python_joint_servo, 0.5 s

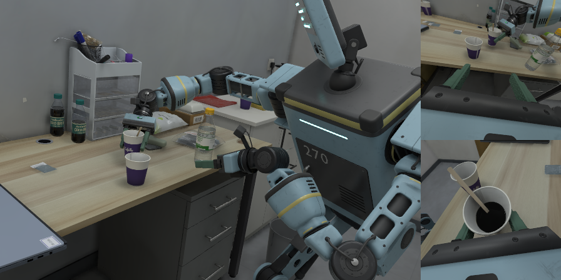R joints 86 91 -72 84 -29 53 -88, 492 -522 70, 50 62 -60, 78 -63 0, 61. L joints 73 6 -63 118 -146 55 11, 398 -191 135, 26 -90 -35, -96 -27 -1, 88. Torso joints 315. Camera 1060 691 547, -57 -77 -30, -82 55 14
right.servo_j([1.498, 1.587, -1.260, 1.466, -0.510, 0.932, -1.528])
right.gripper.move(0.061)
left.servo_j([1.270, 0.108, -1.093, 2.064, -2.552, 0.960, 0.194])
left.gripper.move(0.088)
torso.move(0.315)

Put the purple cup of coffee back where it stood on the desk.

right.servo_j([1.500, 1.477, -1.229, 1.324, -0.595, 0.746, -1.325])
right.gripper.move(0.060)
